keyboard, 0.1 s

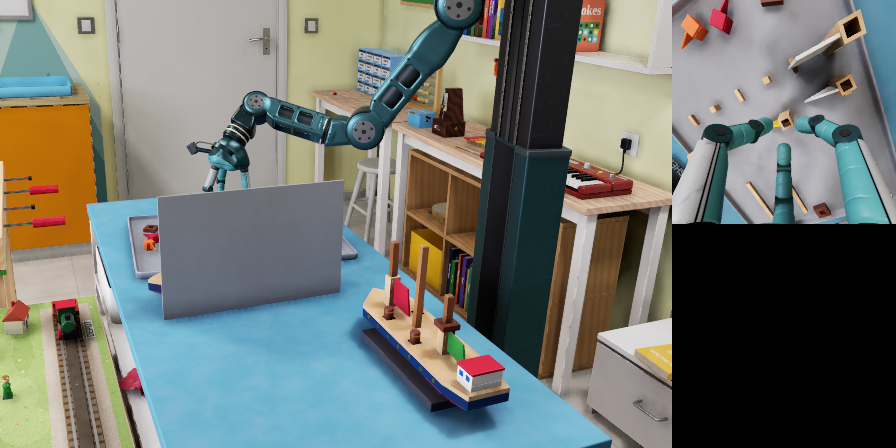R -250 544 1638, -13 99 -5, 63 12 77, 31, tips 0 -24 152, 21 12 152, -21 12 153. Base. Camera 624, 1 34 94, 100 -3 0

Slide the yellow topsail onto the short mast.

> d1 f4 l1
